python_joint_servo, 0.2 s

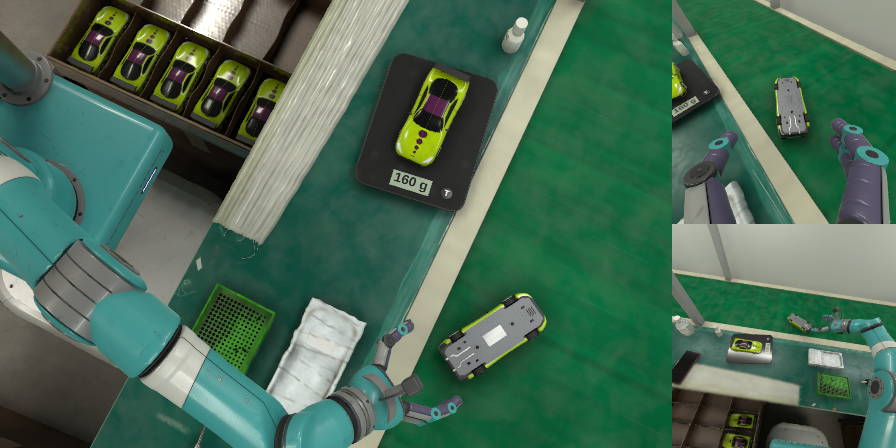R joints 12 53 60 41 69 -26, 664 41 125, 46 66 -59, 82 -57 0, 94, tips 0 -55 123, 10 54 123, -10 54 123. Torso joints 417. Camera 573 -16 1047, -10 18 -98, 90 44 -1
arm.servo_j([0.215, 0.930, 1.039, 0.721, 1.212, -0.453])
arm.gripper.move(0.094)
arm.move_thumb(0.000, -0.055, 0.123)
arm.move_index(0.010, 0.054, 0.123)
arm.move_middle(-0.010, 0.054, 0.123)
torso.move(0.417)

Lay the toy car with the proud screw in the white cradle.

arm.servo_j([0.118, 0.979, 0.979, 0.778, 1.002, -0.245])
arm.move_middle(-0.010, 0.055, 0.123)
